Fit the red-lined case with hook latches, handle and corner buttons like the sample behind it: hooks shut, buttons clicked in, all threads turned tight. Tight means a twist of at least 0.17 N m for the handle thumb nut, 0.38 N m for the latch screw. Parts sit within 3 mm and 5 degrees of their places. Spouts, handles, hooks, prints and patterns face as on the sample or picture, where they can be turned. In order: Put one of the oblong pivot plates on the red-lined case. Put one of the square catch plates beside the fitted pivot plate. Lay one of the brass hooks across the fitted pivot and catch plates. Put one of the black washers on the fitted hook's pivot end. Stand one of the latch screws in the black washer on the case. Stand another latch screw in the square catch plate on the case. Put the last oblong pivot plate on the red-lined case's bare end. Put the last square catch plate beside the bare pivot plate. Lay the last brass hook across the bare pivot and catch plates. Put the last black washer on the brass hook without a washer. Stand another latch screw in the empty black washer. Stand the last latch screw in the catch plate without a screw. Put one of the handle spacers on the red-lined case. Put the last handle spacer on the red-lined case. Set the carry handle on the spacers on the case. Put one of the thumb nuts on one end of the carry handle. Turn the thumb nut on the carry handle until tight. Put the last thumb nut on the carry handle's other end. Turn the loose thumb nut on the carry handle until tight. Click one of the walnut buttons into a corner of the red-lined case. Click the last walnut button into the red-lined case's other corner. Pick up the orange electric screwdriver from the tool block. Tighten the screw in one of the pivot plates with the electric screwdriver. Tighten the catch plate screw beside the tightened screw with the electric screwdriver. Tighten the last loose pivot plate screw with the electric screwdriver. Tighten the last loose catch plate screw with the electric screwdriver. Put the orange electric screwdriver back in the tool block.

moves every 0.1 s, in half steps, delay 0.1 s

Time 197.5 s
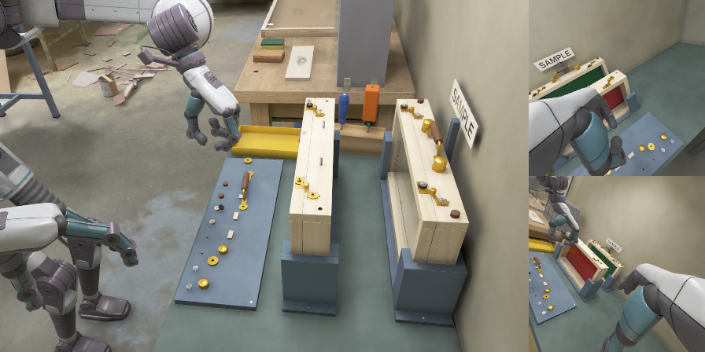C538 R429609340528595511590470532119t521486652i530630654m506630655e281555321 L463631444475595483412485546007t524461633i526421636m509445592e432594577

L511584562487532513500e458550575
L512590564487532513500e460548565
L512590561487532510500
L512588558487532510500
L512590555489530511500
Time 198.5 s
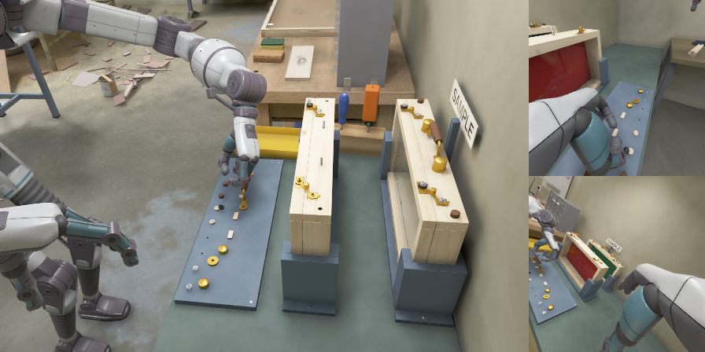C538 R430609340528596510590470532119t521486652i530630654m506630655e281555321 L467679469449585486456488589007t524461633i526421636m509445592e417620590

L499572499497512503500e493534470
L500548500e494520483
L500528500
L501508499
L499502499500500500500
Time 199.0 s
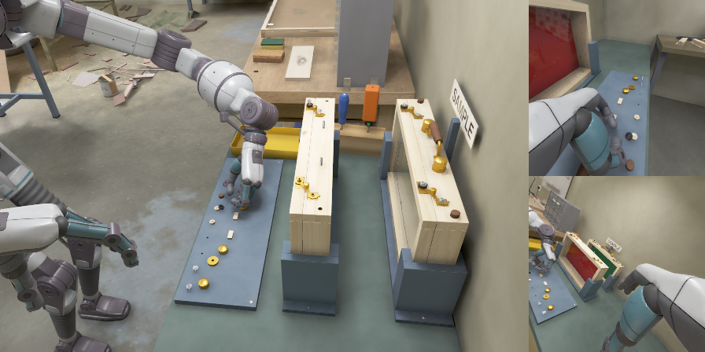C538 R429608340528596510590470532119t521486652i530630654m506630655e281555321 L467690469447584487461489591007t524461633i526421636m509445592e416626585

hold
L500500500
L496500499
L484502496
L476504493
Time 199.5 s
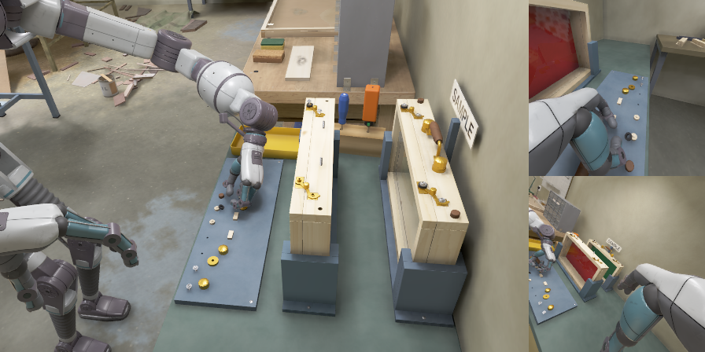C538 R430609340528596510590470532119t521486652i530630654m506630655e281555321 L465690468447584487461489591007t524461633i526421636m509445592e416626586

L472504491
L475506491
L479512493
L486516497
L493516499
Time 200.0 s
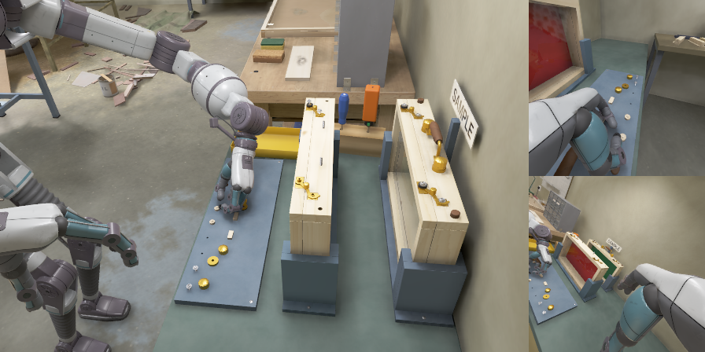C538 R429609340528596510590470532119t521486652i530630654m506630655e281555321 L459693466447584487461489591007t524461633i526421636m509445592e414628587

L499512499
L500506500
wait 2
Lm500500501
Lt500496500i500504500
Lt500495500i500505500
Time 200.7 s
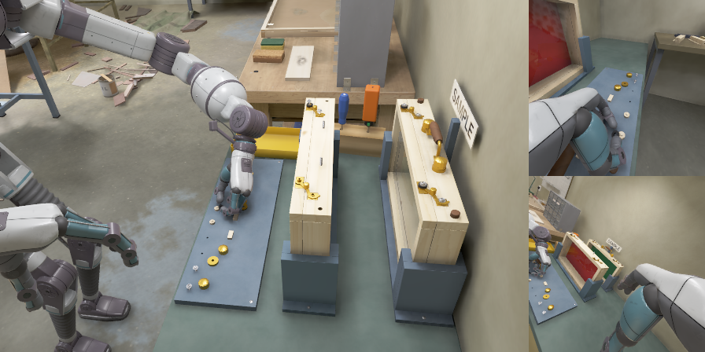C538 R429608340528596510590470532119t521486652i530630654m506630655e281555321 L459695466447584487461489591006t524461633i526422636m509446593e413629587

Li501505500
Lt500497500i501505500
Lt500498500i501505500
Lt500501500i500502499m500500499
Lt500498498i500503497m500500497
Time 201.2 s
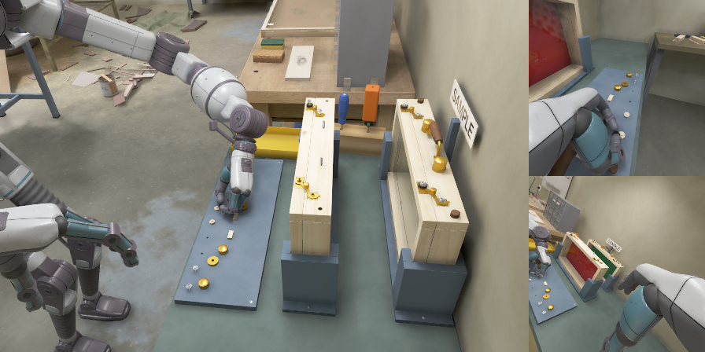C538 R429608340528596510590470532119t521486652i530630654m506630655e281555321 L459694466447584487461489591001t524458634i527428637m509446593e413629587

Lm500501496
Lt501495497i501504498m500500496
Lm500500496
Lm500500496
Lt500495498m500500496
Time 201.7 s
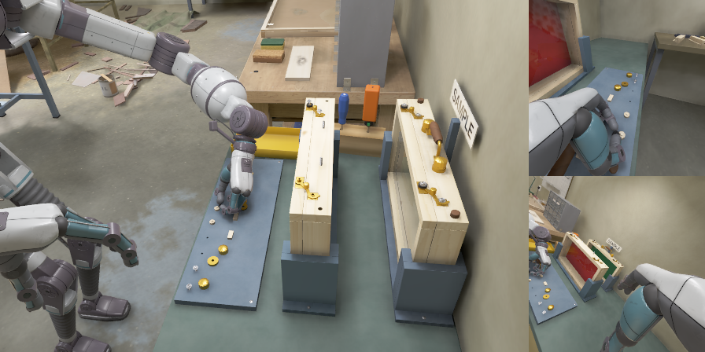C538 R429608340528596510590470532119t521486652i530630654m506630655e281555321 L459695466447584487461489591001t524458633i527427635m509446587e413629587

hold
L500498500m500500496
L500494500
L500484500m500500496
L500476500
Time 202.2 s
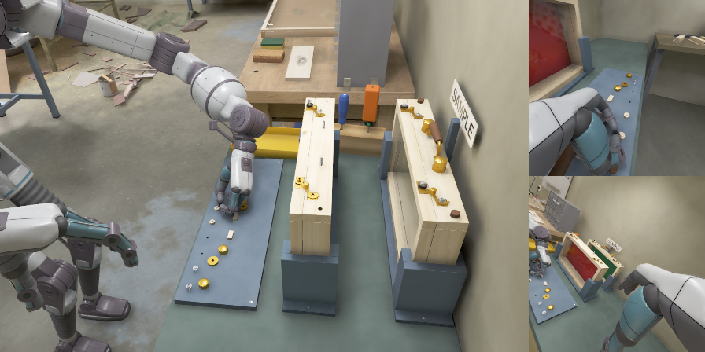C538 R430609340528596510590470532119t521486652i530630654m506630655e281555321 L459692466447584487461489591001t524458633i527427636m509446581e414628587

L500458500500498500500m500499498e508476514
L501436501501496499500
L501414499503492494500
L496404493507484493500
L496396482510480490500e518442524
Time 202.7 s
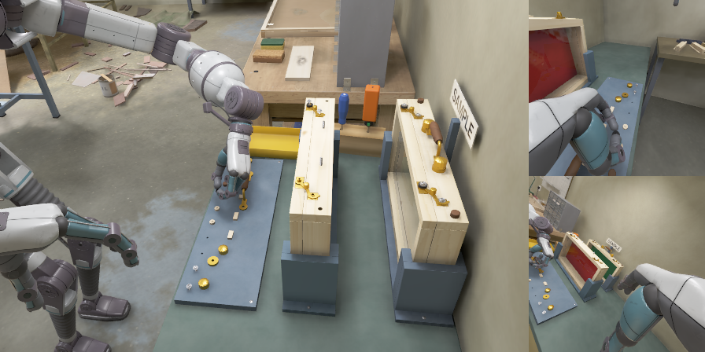C538 R430609340528596510590470532119t521486652i530630654m506630655e281555321 L459675466451586486454488588001t524458633i527427636m509445579e416619593

L493398467510478490500e525442509
L490402456509478489500e528446495
L489404449509478489500e530450482
L491402448510478490500e534452469
L489406449510478490500e536452462
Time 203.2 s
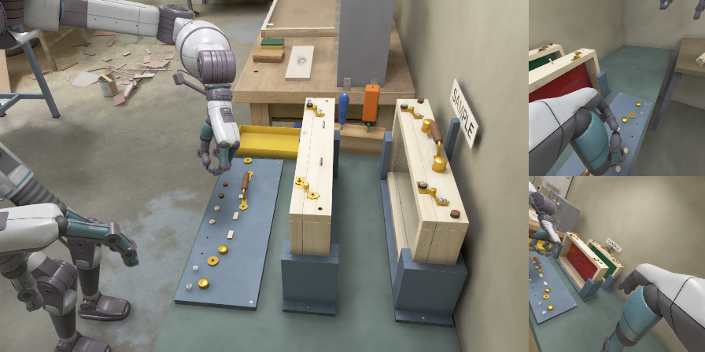C538 R429609340528596510590470532119t521486652i530630654m506630655e281555321 L457646453463592485434486574001t524458633i527427636m509445579e424605590

L492408446509478489500e537450455
L496406445509478489500e539444445
L509414441511476489500e539444431
L530424437511472486500e538442418
L554444438511472486500
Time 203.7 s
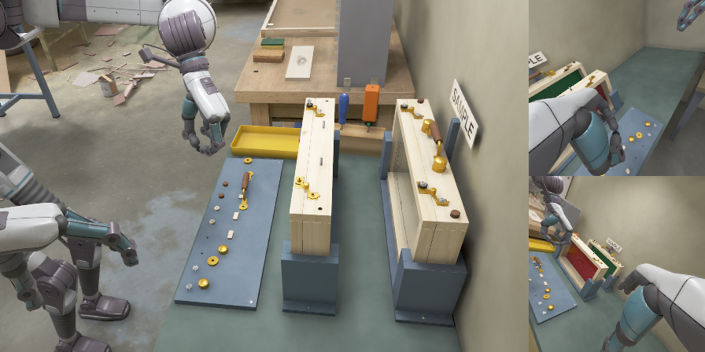C538 R429608340528596510590470532119t521486652i530630654m506630655e281555321 L461623437477596487417488555001t524458633i527427636m509445579e434590574

L574468444511474486500
L590490451513474487500
L598502457510476487500e516474422
L598510460510478487500e512476424
L599512461510478487500e508480422
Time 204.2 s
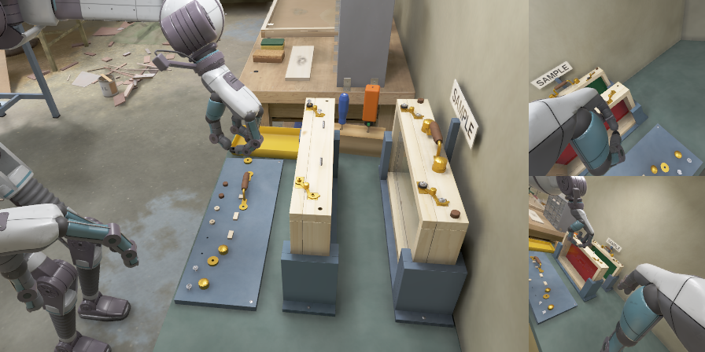C538 R430609340528596510590471532119t521486652i530630654m506630655e281555321 L484621427488599492407491536001t524458633i527427636m509445579e440582552

L598514460509478486500e505484417
L598516460509478486500e501488412
L588522464509480489500e497492417
L574526472507484490500e495496429
L551530483506490492500
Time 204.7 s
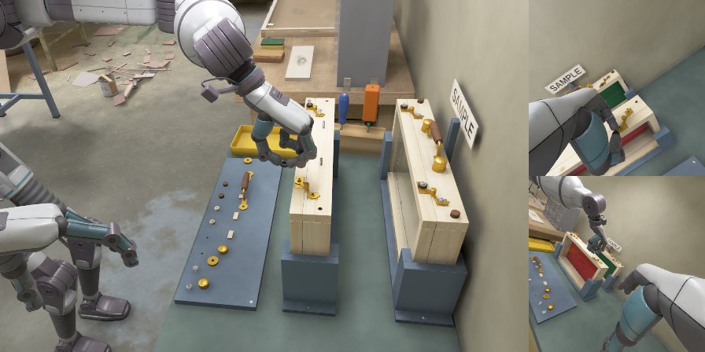C538 R430609340528596510590471532119t521486652i530630654m506630655e281555321 L508626417497600499402497518001t524458633i527427636m509445579e440578530

L526528492501494493500
L510522499
L501516501
L501508501
hold
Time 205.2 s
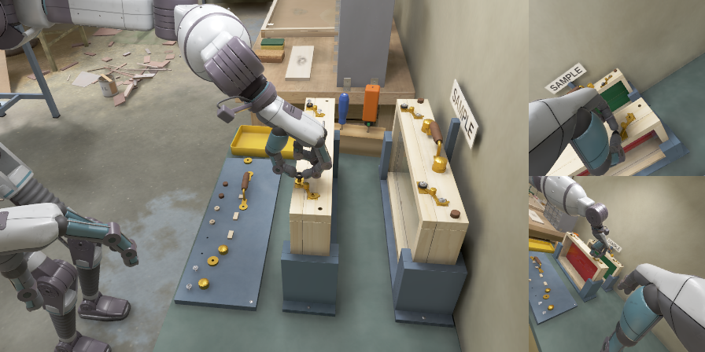C538 R429608340528596510590470532119t521486652i530630654m506630655e281555321 L511630416500600500401500515001t524458633i527427636m509445579e439580527

hold
hold
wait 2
L500502500t501495498m500499499
hold
L500504500
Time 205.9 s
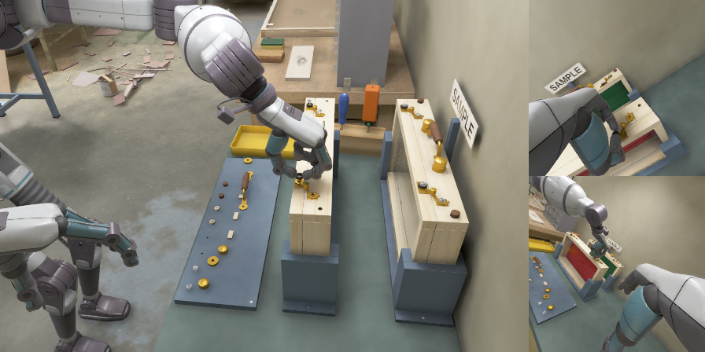C538 R429609340528596510590470532119t521486652i530630654m506630655e281555321 L511631416500600500401500515002t524458633i527427636m509444579e439581527

L500504500
L500504500
L500504500
hold
L500502500
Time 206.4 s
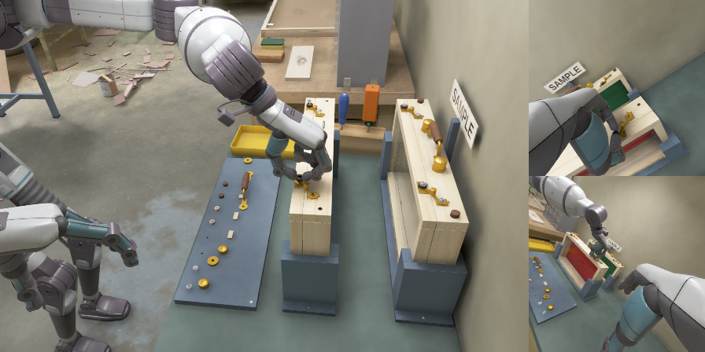C538 R429609340528596510590470532119t521486652i530630654m506630655e281555321 L511632416500600500401500515002t524458633i527427636m509444578e439581527

L500502500
L500504500
L500504500
L500504500
L500506500
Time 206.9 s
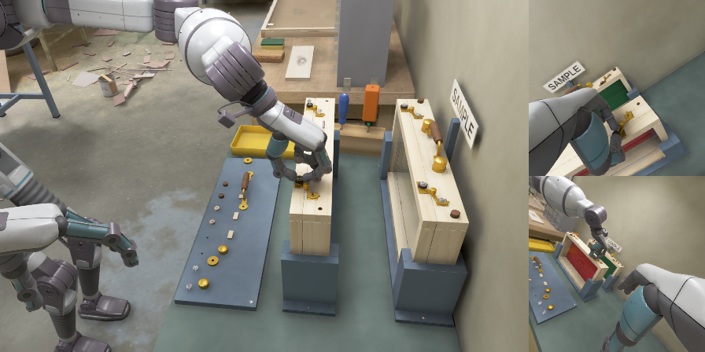C538 R430608340528596510590470532119t521486652i530630654m506630655e281555321 L511633416500600500401500515002t524458633i527427636m509444578e439582526

L500508500
L500508500
L500500500
hold
hold
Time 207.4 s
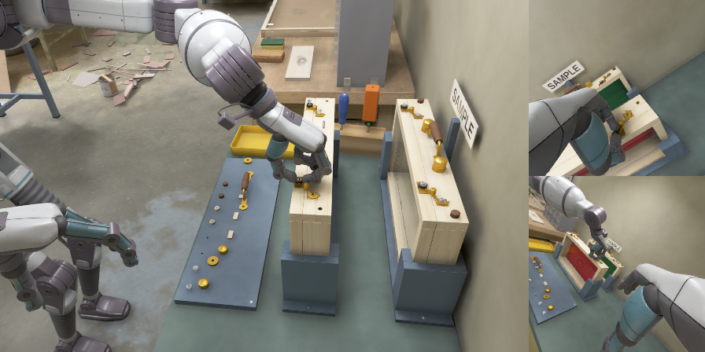C538 R429609340528596510590470532119t521486652i530630654m506630655e281555321 L511633416500600500401500515002t524458633i527427636m509444578e439582527

hold
hold
hold
Lt501496499i500504499
Lt500499500i500501500
Lt500501500i500499500
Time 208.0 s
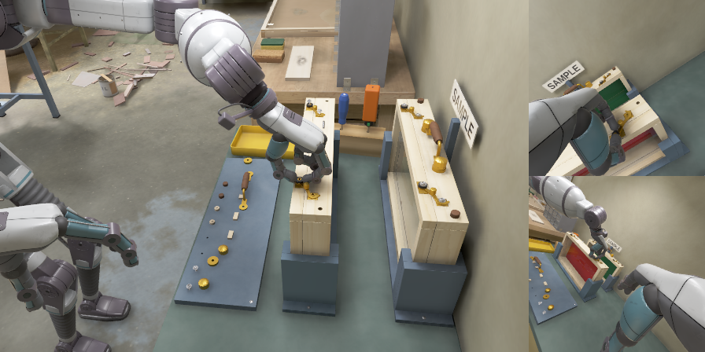C538 R429608340528596510590470532119t521486652i530630654m506630655e281555321 L511633416500600500401500515002t524458633i527427636m509444578e439582527

hold
Lt500501500i500498500
Lt500502500i500498500m500500501
Lt500502500i500497500m500501503
Lm500501506
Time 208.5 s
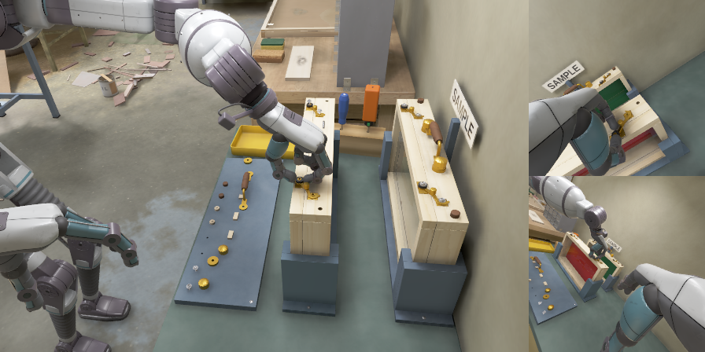C538 R429608340528596510590470532119t521486652i530630654m506630655e281555321 L511633416500600500401500515005t524460633i527424636m509444580e439582527

Li499498500m500502509
Lm500501509
Lm500500507
Lm500500504
hold
